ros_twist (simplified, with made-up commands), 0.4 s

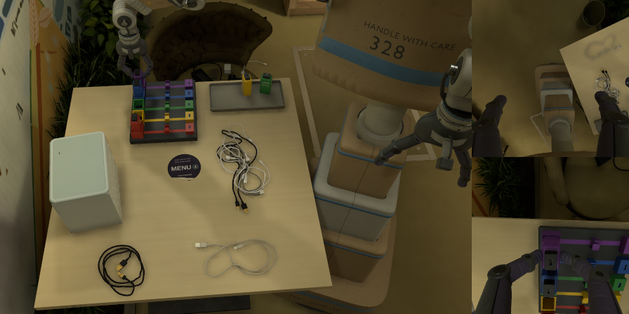R -36 -765 90, 0 -1 -100, -37 93 -1, 20, tips 0 -18 145, 0 19 146. L 345 37 457, 0 0 -100, 0 -100 0, 126, tips 0 75 146, 0 -74 147. Base. Camera 868 -156 1124, -55 -16 -82, -30 95 1

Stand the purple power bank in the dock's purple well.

right_twist: {linear: {x: 0.001, y: -0.003, z: 0.004}, angular: {x: 0.00, y: 0.00, z: 0.00}}
right_gripper: {position: 0.024}
right_thumb: {thumb_x: 0.000, thumb_y: -0.045, thumb_z: 0.016}
right_index: {index_x: 0.000, index_y: 0.065, index_z: 0.024}
left_twist: {linear: {x: 0.000, y: 0.000, z: 0.000}, angular: {x: 0.00, y: 0.00, z: 0.00}}
left_gripper: {position: 0.126}
left_thumb: {thumb_x: 0.000, thumb_y: 0.000, thumb_z: 0.000}
left_index: {index_x: 0.000, index_y: 0.000, index_z: 0.000}
cmd_vel: {linear: {x: 0.000, y: 0.000}, angular: {z: 0.000}}
